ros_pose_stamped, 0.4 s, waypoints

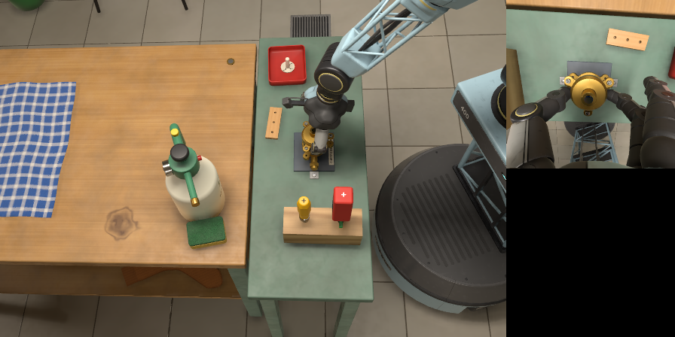R 516 -166 101, 14 -6 -99, -36 -93 1, 61, tips 0 -46 176, 30 99 175, 0 37 178, -30 99 175. Camera 786 477 1315, -6 -44 -89, -95 31 -9
pose: {position: {x: 0.5158, y: -0.1657, z: 0.1011}, orientation: {x: 0.981, y: -0.180, z: 0.074, w: 0.017}}
gripper: {position: 0.0607}
thumb: {thumb_x: 0.0000, thumb_y: -0.0465, thumb_z: 0.1760}
index: {index_x: 0.0303, index_y: 0.0995, index_z: 0.1748}
middle: {middle_x: 0.0000, middle_y: 0.0375, middle_z: 0.1782}
ring: {ring_x: -0.0303, ring_y: 0.0992, ring_z: 0.1749}

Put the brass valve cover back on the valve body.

pose: {position: {x: 0.5149, y: -0.1662, z: 0.0832}, orientation: {x: 0.981, y: -0.181, z: 0.074, w: 0.016}}
gripper: {position: 0.0462}
thumb: {thumb_x: 0.0000, thumb_y: -0.0380, thumb_z: 0.1750}
index: {index_x: 0.0303, index_y: 0.0993, index_z: 0.1749}
middle: {middle_x: 0.0000, middle_y: 0.0250, middle_z: 0.1757}
ring: {ring_x: -0.0303, ring_y: 0.0990, ring_z: 0.1751}
